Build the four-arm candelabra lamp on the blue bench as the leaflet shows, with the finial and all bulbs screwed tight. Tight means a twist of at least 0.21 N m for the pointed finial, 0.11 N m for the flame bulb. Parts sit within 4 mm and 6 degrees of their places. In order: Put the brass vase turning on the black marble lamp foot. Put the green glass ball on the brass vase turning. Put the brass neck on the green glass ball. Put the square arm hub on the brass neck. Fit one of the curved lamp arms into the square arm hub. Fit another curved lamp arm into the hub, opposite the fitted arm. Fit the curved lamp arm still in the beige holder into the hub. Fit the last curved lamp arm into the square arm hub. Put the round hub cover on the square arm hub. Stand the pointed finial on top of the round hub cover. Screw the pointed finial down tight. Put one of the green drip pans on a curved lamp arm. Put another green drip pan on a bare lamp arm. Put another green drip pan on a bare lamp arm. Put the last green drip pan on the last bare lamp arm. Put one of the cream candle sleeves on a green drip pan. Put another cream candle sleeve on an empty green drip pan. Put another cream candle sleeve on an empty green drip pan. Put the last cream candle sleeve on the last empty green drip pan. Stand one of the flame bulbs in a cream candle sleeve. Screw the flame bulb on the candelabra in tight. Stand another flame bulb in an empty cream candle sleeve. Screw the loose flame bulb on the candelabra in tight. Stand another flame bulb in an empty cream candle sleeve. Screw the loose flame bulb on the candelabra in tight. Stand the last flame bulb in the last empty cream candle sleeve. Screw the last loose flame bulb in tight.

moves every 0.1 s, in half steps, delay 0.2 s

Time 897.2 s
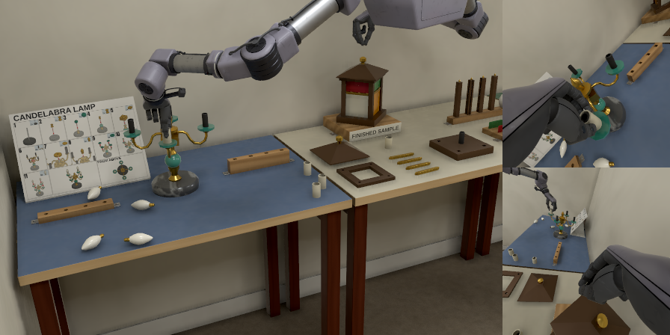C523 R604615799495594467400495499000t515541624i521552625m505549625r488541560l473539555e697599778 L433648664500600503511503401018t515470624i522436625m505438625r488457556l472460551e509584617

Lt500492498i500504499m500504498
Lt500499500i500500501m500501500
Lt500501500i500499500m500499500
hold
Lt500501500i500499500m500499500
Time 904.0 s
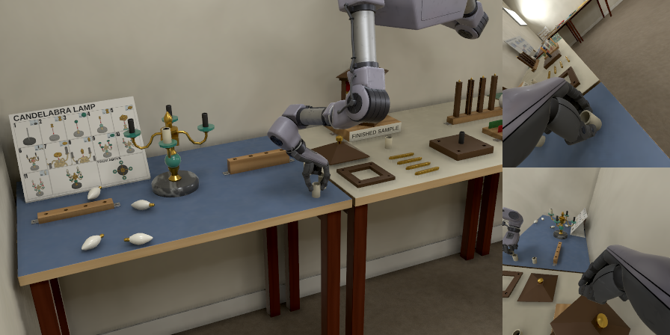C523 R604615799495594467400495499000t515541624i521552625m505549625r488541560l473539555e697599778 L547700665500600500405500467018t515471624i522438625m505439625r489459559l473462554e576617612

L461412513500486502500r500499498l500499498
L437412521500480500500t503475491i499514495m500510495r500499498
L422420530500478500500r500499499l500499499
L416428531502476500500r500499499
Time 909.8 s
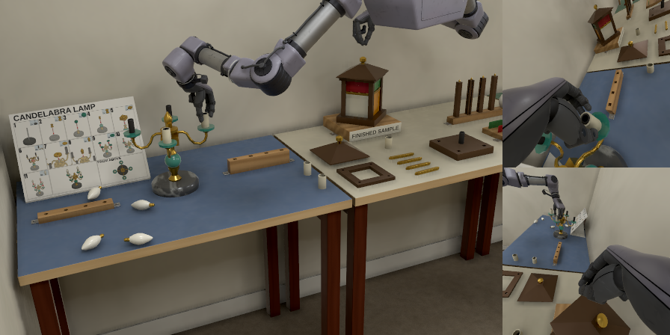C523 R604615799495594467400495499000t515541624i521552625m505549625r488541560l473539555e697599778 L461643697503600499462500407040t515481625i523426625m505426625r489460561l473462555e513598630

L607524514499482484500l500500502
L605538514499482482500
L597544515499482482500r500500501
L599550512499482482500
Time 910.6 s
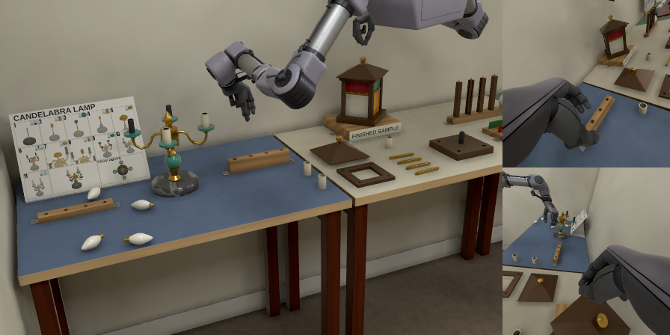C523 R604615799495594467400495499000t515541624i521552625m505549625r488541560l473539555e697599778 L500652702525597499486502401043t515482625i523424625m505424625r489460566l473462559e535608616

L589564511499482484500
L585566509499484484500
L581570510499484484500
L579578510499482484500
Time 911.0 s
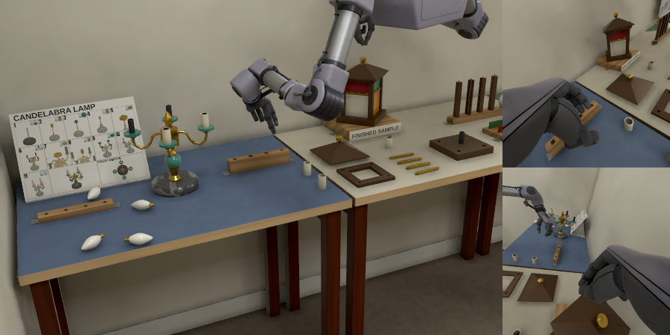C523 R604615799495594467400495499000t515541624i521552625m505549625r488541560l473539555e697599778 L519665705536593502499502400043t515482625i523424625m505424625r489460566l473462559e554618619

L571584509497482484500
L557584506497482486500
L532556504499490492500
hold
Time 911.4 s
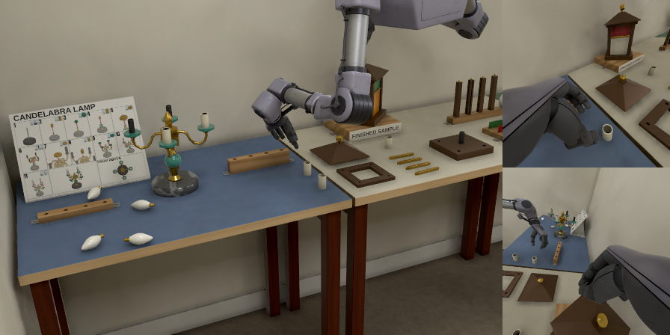C523 R604615799495594467400495499000t515541624i521552625m505549625r488541560l473539555e697599778 L536682707547588506512500401043t515482625i523424625m505424625r489460566l473462559e571623625

L496500500500500500500
L498498500
L502504500
L510528503
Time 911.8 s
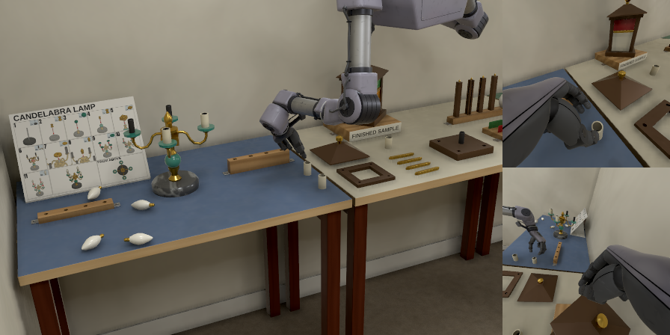C523 R604615799495594467400495499000t515541624i521552625m505549625r488541560l473539555e697599778 L538687707549587507515500401043t515482625i523424625m505424625r489460566l473462559e572623626

L516552505500498500500
L518556505500498498500
L514546501
L508530499
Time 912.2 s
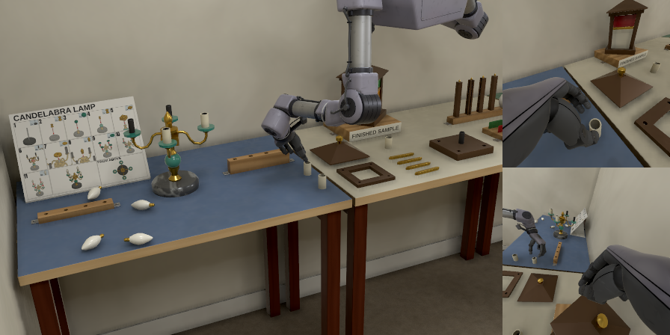C523 R604615799495594467400495499000t515541624i521552625m505549625r488541560l473539555e697599778 L541694708549587508516500401043t515482625i523424625m505424625r489460566l473462559e575624630

L504520500
L502510500
hold
hold
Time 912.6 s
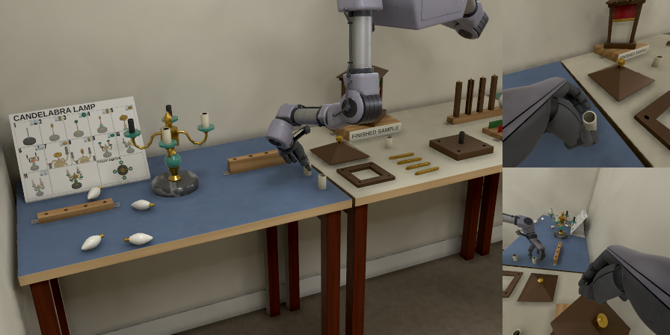C523 R604615799495594467400495499000t515541624i521552625m505549625r488541560l473539555e697599778 L542700708550586508516500401043t515482625i523424625m505424625r489460566l473462559e575625632

Lt500498500i500502500m500501500
Lt500494500i500505500m500505500
hold
Lt500495500i500505500m500504500
Lt500495500i500505500m500504500
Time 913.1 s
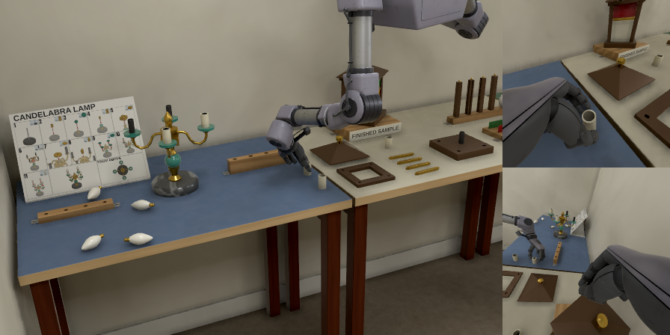C523 R604615799495594467400495499000t515541624i521552625m505549625r488541560l473539555e697599778 L542700708549587508516500401037t515479625i523428625m505427625r489460566l473462559e575625632

Lt500495500i500505500m500504500
Lt500495500i500505500m500504500
Lt500495500i500505500m500504500
Lt500498500i500503500m500504500
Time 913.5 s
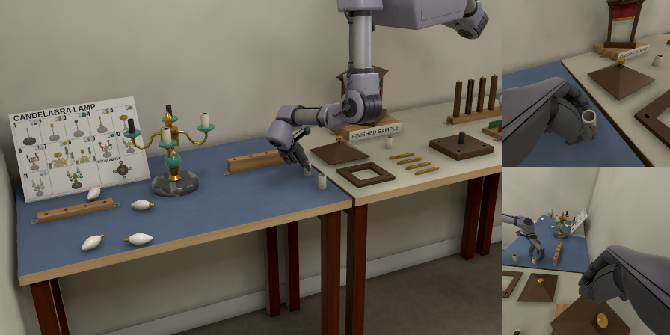C523 R604615799495594467400495499000t515541624i521552625m505549625r488541560l473539555e697599778 L542700708549587508516500401025t515473625i522434625m505432625r489460566l473462559e575625632

Lt500500499i500500499m500504501
Lm500504500
Lm500502500
Lt501488498i500506499m500503498r500500499l500500499
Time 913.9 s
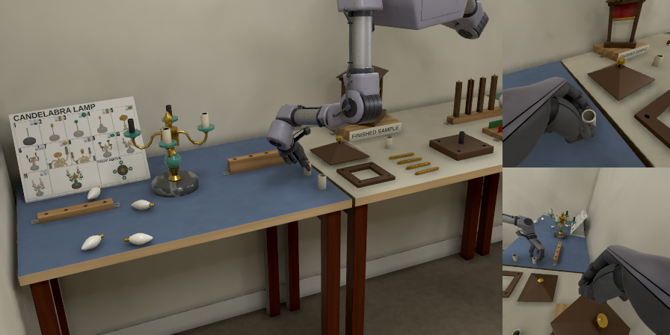C523 R604615799495594467400495499000t515541624i521552625m505549625r488541560l473539555e697599778 L542700708549587508516500401022t515473625i522435625m505436626r489460566l473462559e575625632

Lt502480495i499509498m500506497r500500497l500500497
Lt501486497i499506499m500504498
Lt501486496i499508498m500506497r500500497
Lt502484495i499510498m500508497r500500497l500500498
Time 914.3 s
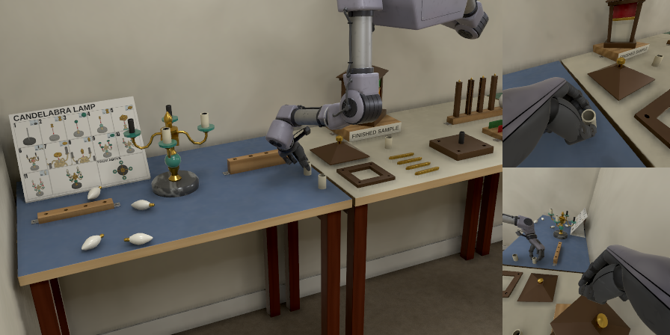C523 R604615799495594467400495499000t515541624i521552625m505549625r488541560l473539555e697599778 L542700708549587508516500401019t515470624i522435625m505437625r489460564l473462557e575625632

Lt502482494i499511497l500500498
Lm500508497r500500497l500500498
L498494500t502481494r500499497l500499498
L486460503500496500500m500509496l500499498
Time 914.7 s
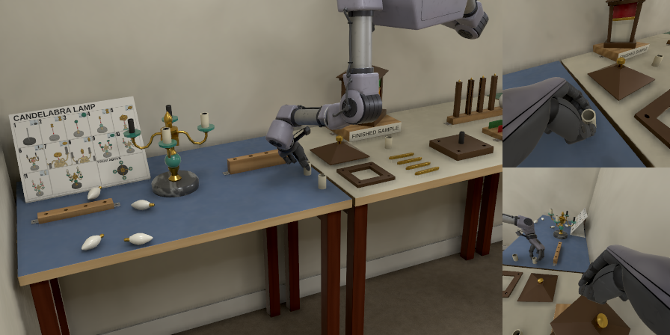C523 R604615799495594467400495499000t515541624i521552625m505549625r488541560l473539555e697599778 L542700708549587508516500401019t514470624i522435625m505437625r489460561l473462555e575625632

L470426504500492500500i499511496r500499497l500499498
L444418506500488500500t503480493i499512496r500499498l500499498
L420426508500484500500t503477492i499513496m500510496
L407434511500482500500t503475491m500511495r500499499l500499499
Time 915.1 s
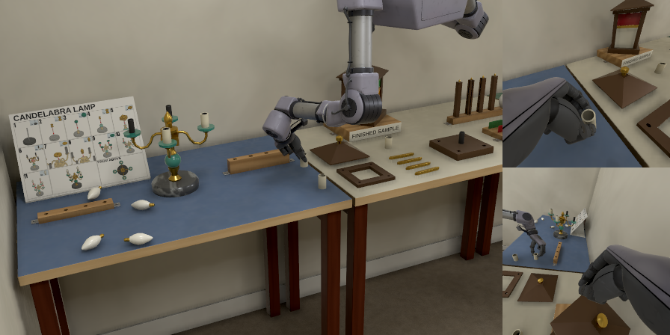C523 R604615799495594467400495499000t515541624i521552625m505549625r488541560l473539555e697599778 L536688709549587510521499402019t514470624i522436625m505437625r488459557l473461552e572623627

L405438511500482500500r500499499l500499499
L407442511500482500500i499514495
L407444511502482500500
L406446509500482500500
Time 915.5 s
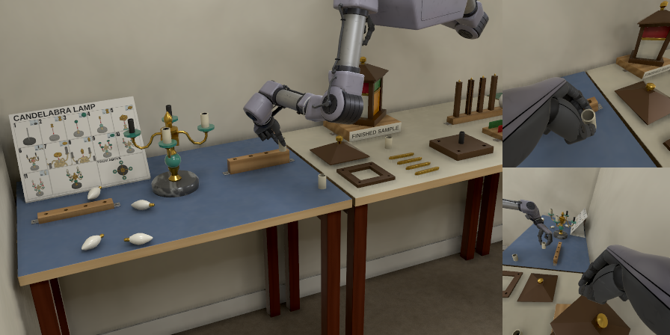C523 R604615799495594467400495499000t515541624i521552625m505549625r488541560l473539555e697599778 L516675712547587516534499406018t514470624i522436625m505437625r488457556l472460551e557620624

L402444510500482500500
L403446512500484500500
L403446512500482500500
L403446512500482500500
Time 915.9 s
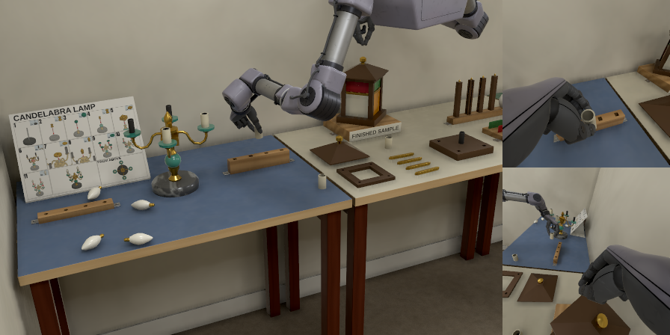C523 R604615799495594467400495499000t515541624i521552625m505549625r488541560l473539555e697599778 L496663714545587522545499411018t514470624i522436625m505437625r488457556l472460551e542615623

L403448512500482502500
L405450511500482502500
L405450511500482500500
L401450512500482500500
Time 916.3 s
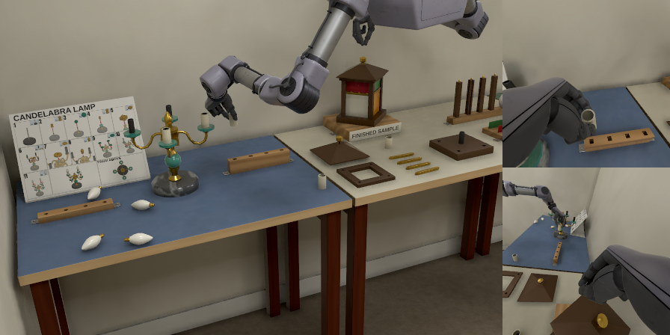C523 R604615799495594467400495499000t515541624i521552625m505549625r488541560l473539555e697599778 L476652716542587528556499417018t514470624i522436625m505437625r488457556l472460551e529610628

L401450512500482502500t505476491
L403452512500482502500
L403454512500482500500
L401454514500482500500
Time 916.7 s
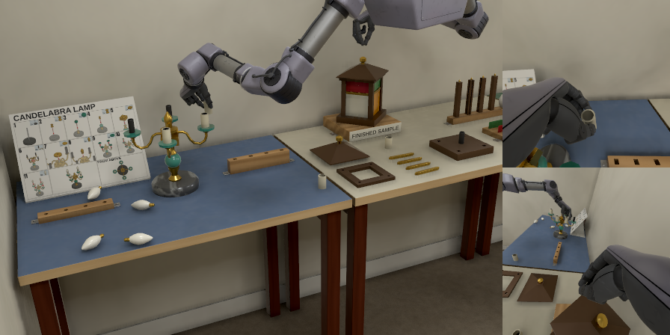C523 R604615799495594467400495499000t515541624i521552625m505549625r488541560l473539555e697599778 L455642719538586533566500425018t515470624i522436625m505437625r488457556l472460551e518605637

L401458512498482502500
L401466512498482502500
L407476511500484502500t502476492
L440486509500490502500
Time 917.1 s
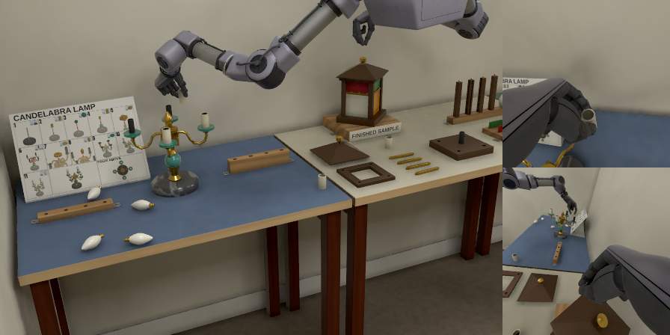C523 R604615799495594467400495499000t515541624i521552625m505549625r488541560l473539555e697599778 L431632722533586538577499436018t516469624i522436625m505437625r488457556l472460551e508597651

hold
L500504500
hold
L500504502498498502500
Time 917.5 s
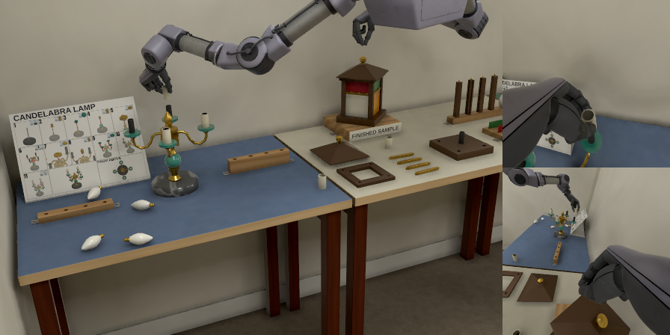C523 R604615799495594467400495499000t515541624i521552625m505549625r488541560l473539555e697599778 L426631722532586539578500438018t515470624i522436625m505437625r488457556l472460551e505592658

L502518502494498506500
L504532504493500511500
L504528504495502508500
L500516500496500504500
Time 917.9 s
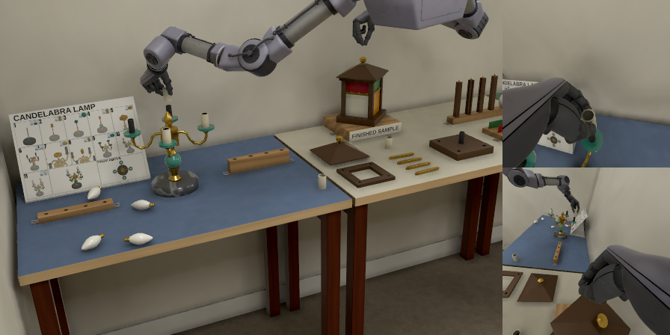C523 R604615799495594467400495499000t515541624i521552625m505549625r488541560l473539555e697599778 L426635723528589537579501438018t515470624i522436625m505437625r488457556l472460551e506594658

L498508498
L500508500
L500508500
L500508500
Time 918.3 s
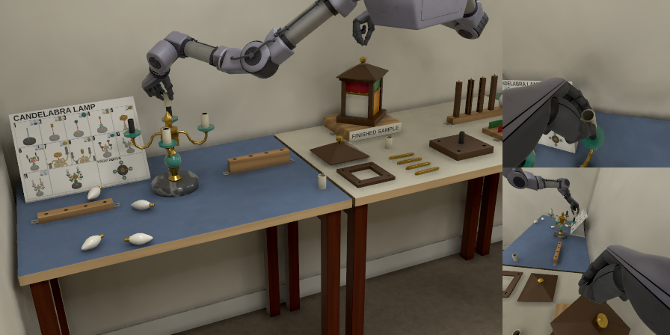C523 R604615799495594467400495499000t515541624i521552625m505549625r488541560l473539555e697599778 L426637723526590535579501438018t515470624i522436625m505437625r488457556l472460551e507595659

L500508500
L500510500
L500510500
L500510500
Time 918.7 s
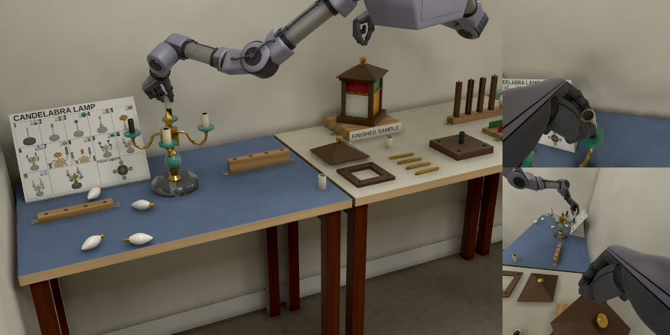C523 R604615799495594467400495499000t515541624i521552625m505549625r488541560l473539555e697599778 L426640723526590535579501438018t515470624i522436625m505437625r488457556l472460551e507595659

hold
hold
hold
L500522500
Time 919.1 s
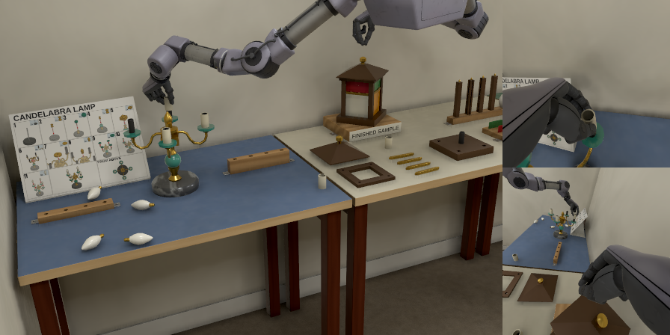C523 R604615799495594467400495499000t515541624i521552625m505549625r488541560l473539555e697599778 L426641723526590535579501438018t515470624i522436625m505437625r488457556l472460551e507596660

L500542500
L502542500502498500500
L500526500
L500512500t502476491i499515495m500510496
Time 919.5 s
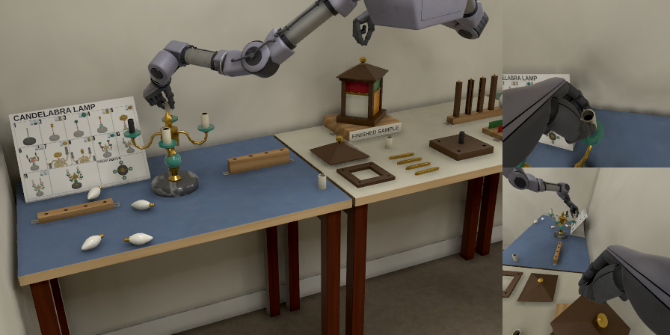C523 R604615799495594467400495499000t515541624i521552625m505549625r488541560l473539555e697599778 L426647723526590536579502439018t515470624i522436625m505437625r488457556l472460551e507596661

hold
hold
Lt502482494i499511496m500508497
L500502500500502500500t501494499i500504499m500503499
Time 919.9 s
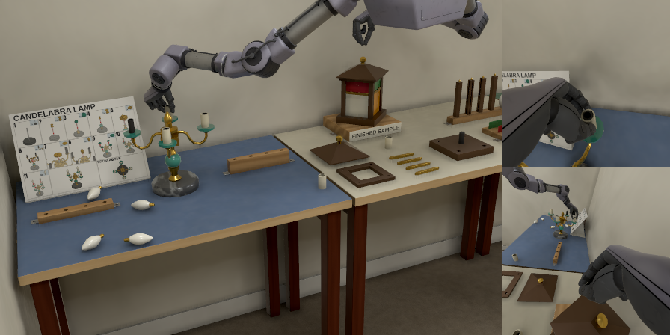C523 R604615799495594467400495499000t515541624i521552625m505549625r488541560l473539555e697599778 L426648723526590536579502439018t514470624i522436625m505437625r488457556l472460551e508596662

Lt500501500i500499500m500499500
L500500500500500500500
Li500499500m500499500
Lt500500499i500499500m500499500
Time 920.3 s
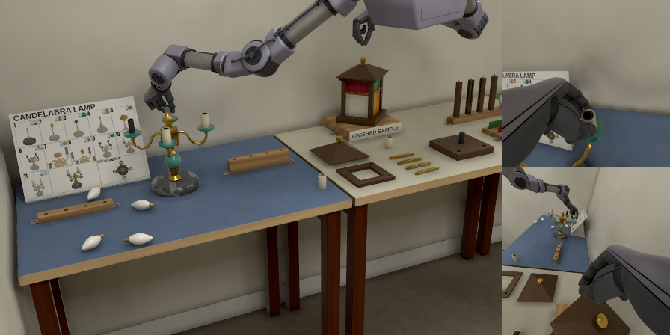C523 R604615799495594467400495499000t515541624i521552625m505549625r488541560l473539555e697599778 L426648723526590536579502438022t514472625i522434625m505436625r488457556l472460551e507595662

Lt500502500i500497500m500497500
L500496500t500508500i501493500m500492500r500501503l500501502
L498474496t501511500i501491500m500490500r500502506l500501504
L497448490498504502500t501508500r500503507l500501504
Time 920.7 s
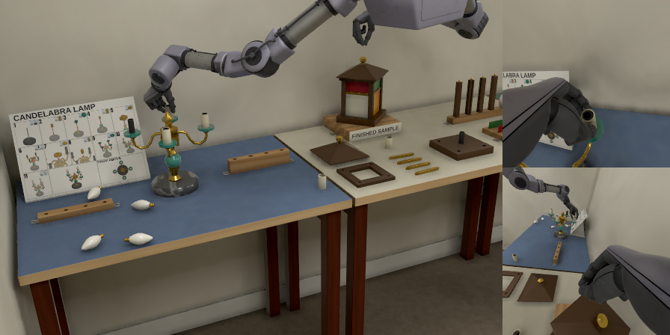C523 R604615799495594467400495499000t515541624i521552625m505549625r488541560l473539555e697599778 L426648723526590536579502439028t514474624i522431625m505432625r488458556l472460551e507596662

L513440485498512504500i500497500r500501506l500501505
L539448481498520506500r500500504l500501504
L570468475499526508500r500500503l500501504
L592490469499530508500
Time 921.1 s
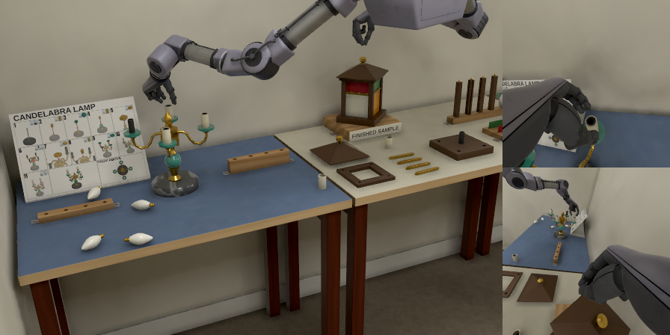C523 R604615799495594467400495499000t515541624i521552625m505549625r488541560l473539555e697599778 L429637720525591533574504433043t515482624i523424625m505425625r489460564l473462557e508597654

L606506466499534508500
L608516466499534508500
L604524468501534508500
L604528468501534508500
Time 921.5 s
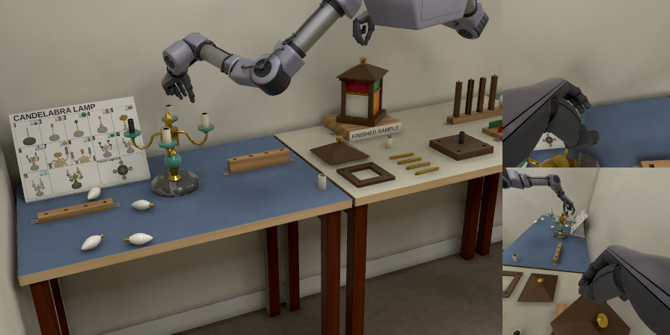C523 R604615799495594467400495499000t515541624i521552625m505549625r488541560l473539555e697599778 L449637713525593525557507418043t515482624i523424625m505425625r489460566l473462559e516601632

L602532468499532508500
L600534468499532510500
L602538470499534510500
L602540468499534508500
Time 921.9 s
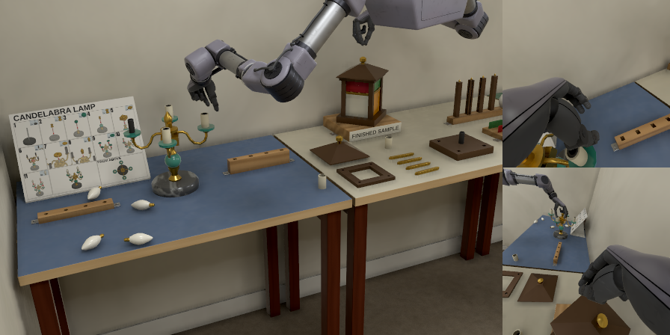C523 R604615799495594467400495499000t515541624i521552625m505549625r488541560l473539555e697599778 L471643706523596519536510407043t515482624i523424625m505425625r489460566l473462559e523599615

L598540470499532508500
L600540470499532508500
L598542470499532508500
L598544470499532510500
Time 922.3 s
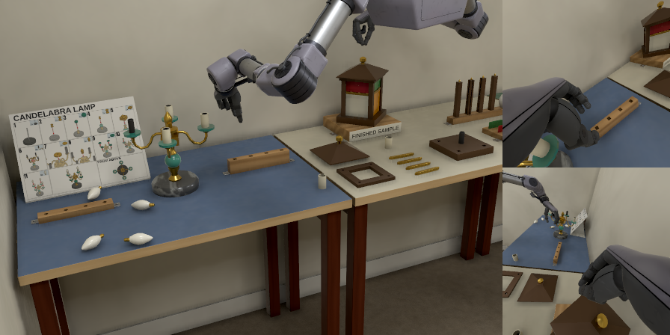C523 R604615799495594467400495499000t515541624i521552625m505549625r488541560l473539555e697599778 L492652700520597512512510401043t515482624i523424625m505425625r489460566l473462559e531597604

L600546470499532510500
L596544471497532508500
L596546471497532508500
L598548470499532510500
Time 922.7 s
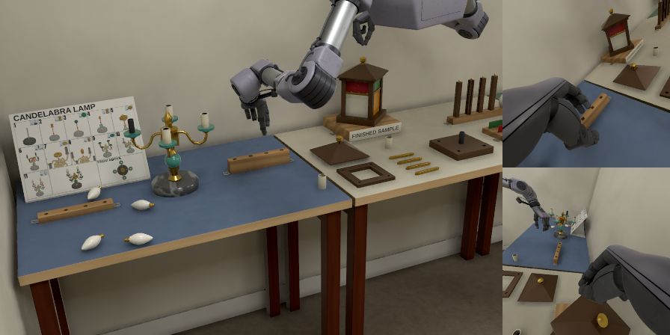C523 R604615799495594467400495499000t515541624i521552625m505549625r488541560l473539555e697599778 L513661693514599507488508401043t515482624i523424625m505425625r489460566l473462559e543601599

L596548473499532510500
L594550473497532510500
L594552473497532508500
L594554473497532508500
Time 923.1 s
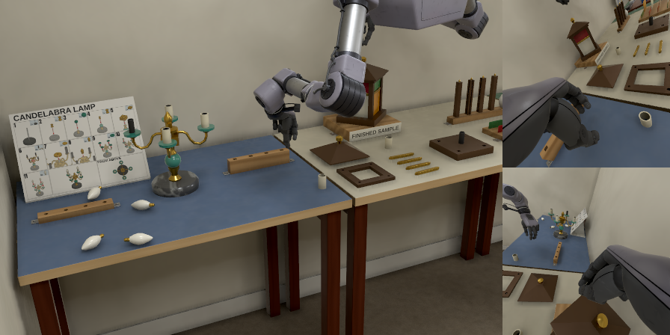C523 R604615799495594467400495499000t515541624i521552625m505549625r488541560l473539555e697599778 L533672687507600503465505407043t515482624i523424625m505425625r489460566l473462559e564608600

L590560473497532510500
L578558476497530510500
L551540484498520506500
hold
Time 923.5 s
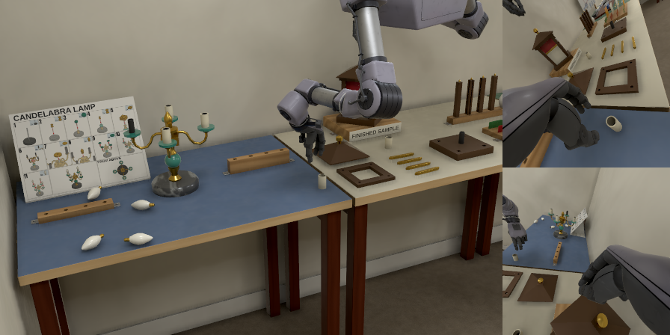C523 R604615799495594467400495499000t515541624i521552625m505549625r488541560l473539555e697599778 L551684682501600500444500417043t515482624i523424625m505425625r489460566l473462559e588613607

hold
hold
L500532500
L498562498
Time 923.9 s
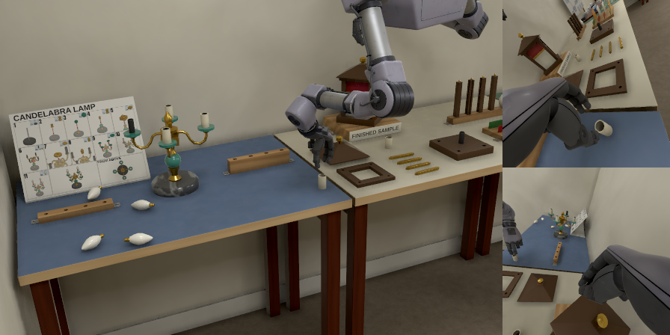C523 R604615799495594467400495499000t515541624i521552625m505549625r488541560l473539555e697599778 L553686681500600500441500419043t515482624i523424625m505425625r489460566l473462559e590613609

L498564498
L500548498
L500532500
L500520500500502500500
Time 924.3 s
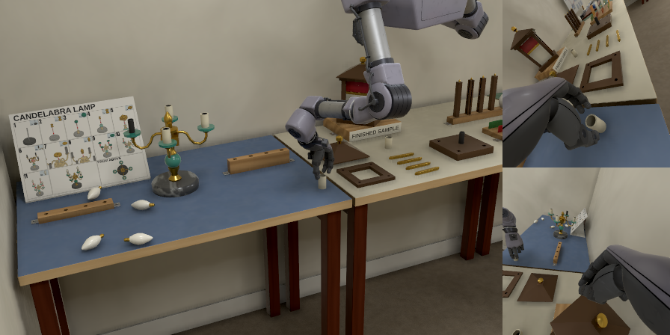C523 R604615799495594467400495499000t515541624i521552625m505549625r488541560l473539555e697599778 L553698680500600500441500419043t515482624i523424625m505425625r489460566l473462559e590616613

hold
L500502500500500500500
L500500500
hold
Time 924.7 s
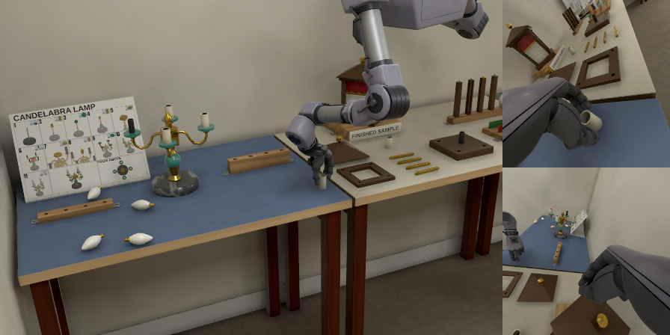C523 R604615799495594467400495499000t515541624i521552625m505549625r488541560l473539555e697599778 L553700680500600500441500419043t515482624i523424625m505425625r489460566l473462559e589617614

Lt500498500i500501500m500501500
Lt500495500i500504500m500505500
Li500504500
Lt500495500i500504500m500505500
Lt500496500i500504500m500505500
Lt500496500i500504500m500505500
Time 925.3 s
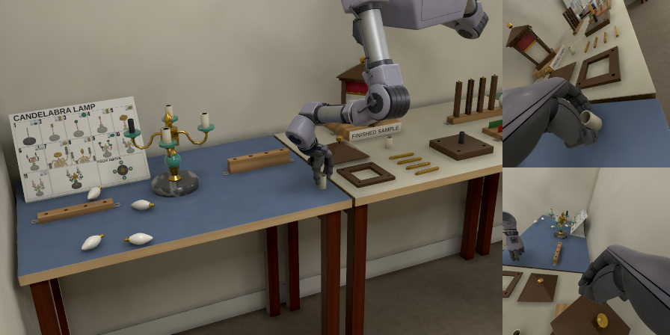C523 R604615799495594467400495499000t515541624i521552625m505549625r488541560l473539555e697599778 L553700680500600500441500419034t515477624i523428625m505430625r489460566l473462559e589617614

Lt500496500i500504500m500505500
Lt500496500i500504500m500505500
Lt500496500i500504500m500505500
Lt500496500i500504500m500505500
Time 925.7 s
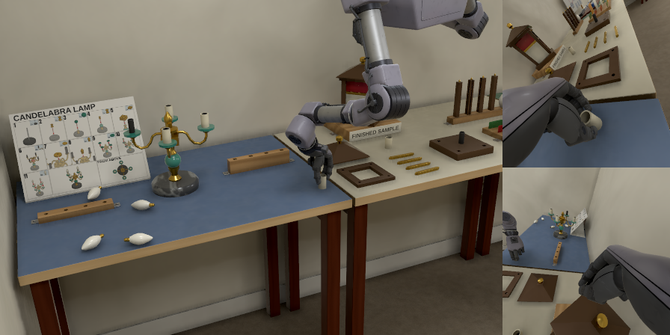C523 R604615799495594467400495499000t515541624i521552625m505549625r488541560l473539555e697599778 L553700680500600500441500419025t515473624i522433625m505435625r489460566l473462559e589617614

Lt500501500i500505500m500500499
Lt500494499i500502500m500502499
Lt501484495i500506498m500506497r500499498l500500498
Lt502476492i499508497m500510496r500500497
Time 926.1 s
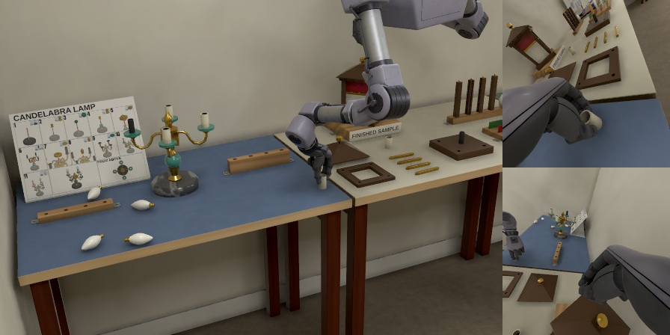C523 R604615799495594467400495499000t515541624i521552625m505549625r488541560l473539555e697599778 L553700680500600500441500419021t515473625i522436626m505438625r489460566l473462559e589617614

Lt502482494i499508497m500508497l500500497
Lt502482495i499510497m500510497r500500497
Lm500510496r500500497l500500498
Lt502482494m500511496l500500498
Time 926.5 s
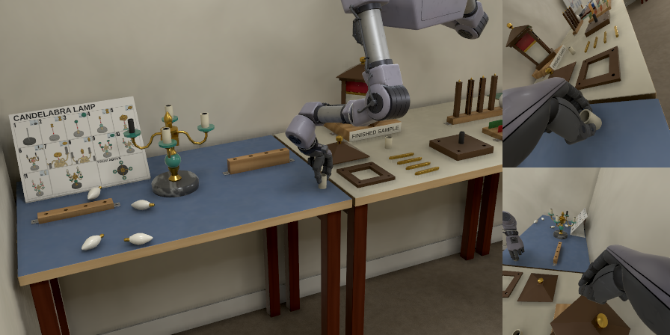C523 R604615799495594467400495499000t515541624i521552625m505549625r488541560l473539555e697599778 L553700680500600500441500419018t515470624i522436625m505438625r489460563l473462557e589617614

Lt502481494i499510497r500500497l500500498
L500494500t503480493l500499498
L494458504500498500500t503479493i499511497r500499497l500499498
L487420507500496498500l500499498
